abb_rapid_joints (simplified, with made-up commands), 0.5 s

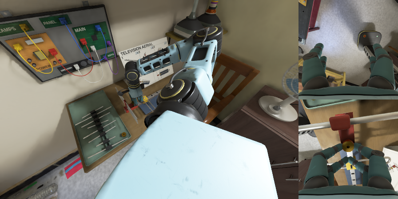R joints 50 103 -72 131 82 -69 69, 308 -389 906, 0 0 -100, 79 -61 0, 19, tips 18 -18 129, 19 18 130, -19 5 127, -19 -5 126. L joints -67 77 94 122 100 -115 111, 305 439 1112, 0 0 -100, 0 -100 0, 112, tips 19 66 131, 19 -66 131, -19 -66 131, -19 66 131. Torso joints 722. Base. Head -66 52. Camera 82 -69 1416, 25 -56 -79, -91 -41 0
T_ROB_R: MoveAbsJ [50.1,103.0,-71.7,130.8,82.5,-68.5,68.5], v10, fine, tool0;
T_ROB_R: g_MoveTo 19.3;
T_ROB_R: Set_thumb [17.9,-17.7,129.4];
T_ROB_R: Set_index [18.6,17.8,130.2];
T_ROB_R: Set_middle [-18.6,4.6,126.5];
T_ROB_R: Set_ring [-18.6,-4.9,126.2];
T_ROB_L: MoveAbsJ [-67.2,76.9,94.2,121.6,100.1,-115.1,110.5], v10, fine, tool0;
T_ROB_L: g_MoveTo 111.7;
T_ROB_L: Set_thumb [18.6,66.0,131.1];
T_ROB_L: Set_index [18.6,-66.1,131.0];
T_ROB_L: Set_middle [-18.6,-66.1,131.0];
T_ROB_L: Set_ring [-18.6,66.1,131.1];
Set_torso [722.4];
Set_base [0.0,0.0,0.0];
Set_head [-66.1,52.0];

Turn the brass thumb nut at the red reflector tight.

T_ROB_R: MoveAbsJ [50.1,103.4,-71.7,131.0,82.7,-68.5,69.2], v10, fine, tool0;
T_ROB_R: g_MoveTo 26.3;
T_ROB_R: Set_thumb [17.7,-22.3,129.5];
T_ROB_R: Set_index [18.6,22.3,130.5];
T_ROB_R: Set_middle [-18.6,9.4,126.9];
T_ROB_R: Set_ring [-18.6,-9.7,126.6];
